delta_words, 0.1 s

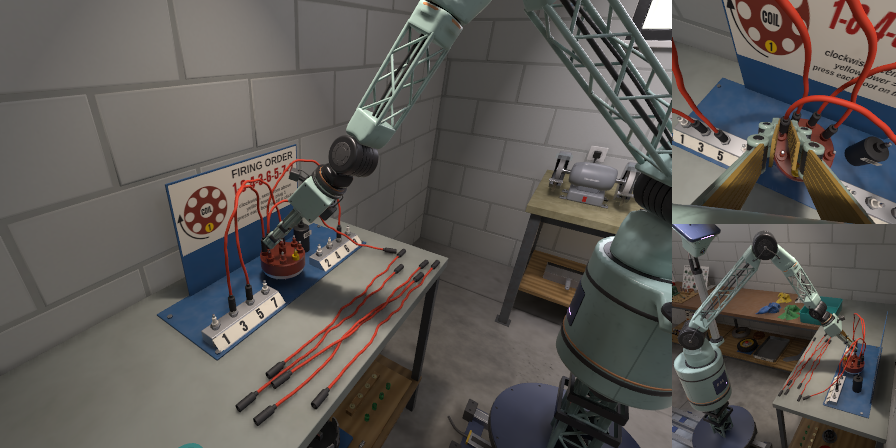R -161 494 845, -61 76 23, 35 0 94, 16. Base. Camera 661, 1 47 88, 100 -2 0

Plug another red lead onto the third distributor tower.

R down 6 tipaway 1 close 16 B500500500
